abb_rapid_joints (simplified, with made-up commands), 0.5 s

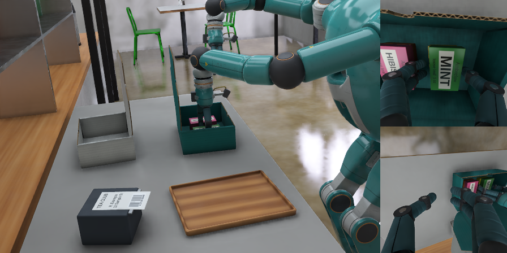R joints 99 82 -68 107 106 -75 -43, 504 -224 173, 9 27 -96, -2 96 27, 27, tips 0 -23 146, 12 21 147, -12 21 147. L joints 95 30 -62 68 75 -92 -34, 583 37 43, 0 -1 -100, -1 100 -1, 66, tips 0 42 146, 12 -41 147, -12 -41 147. Torso joints 418. Base. Camera 731 1331 550, -7 -93 -35, -99 10 -8
T_ROB_R: MoveAbsJ [99.2,81.9,-67.8,107.2,105.8,-75.0,-42.7], v10, fine, tool0;
T_ROB_R: g_MoveTo 26.7;
T_ROB_R: Set_thumb [0.0,-22.7,145.6];
T_ROB_R: Set_index [11.5,21.3,146.9];
T_ROB_R: Set_middle [-11.5,20.9,146.8];
T_ROB_L: MoveAbsJ [95.2,30.0,-61.7,67.5,74.8,-92.1,-34.4], v10, fine, tool0;
T_ROB_L: g_MoveTo 66.3;
T_ROB_L: Set_thumb [0.0,42.3,145.6];
T_ROB_L: Set_index [11.5,-41.2,146.9];
T_ROB_L: Set_middle [-11.5,-41.0,146.9];
Set_torso [417.8];
Set_base [0.0,0.0,0.0];

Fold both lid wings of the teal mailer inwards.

T_ROB_R: MoveAbsJ [101.9,77.8,-66.6,103.9,102.3,-78.9,-56.6], v80, fine, tool0;
T_ROB_R: g_MoveTo 26.5;
T_ROB_R: Set_thumb [0.0,-23.0,145.6];
T_ROB_R: Set_index [11.5,21.3,147.0];
T_ROB_R: Set_middle [-11.5,20.4,146.2];
T_ROB_L: MoveAbsJ [101.6,34.3,-59.1,72.7,80.1,-99.0,-33.9], v200, fine, tool0;
T_ROB_L: g_MoveTo 54.7;
T_ROB_L: Set_thumb [0.0,34.3,145.6];
T_ROB_L: Set_index [11.5,-33.2,146.9];
T_ROB_L: Set_middle [-11.5,-32.9,146.9];
Set_base [0.1,0.1,0.0];
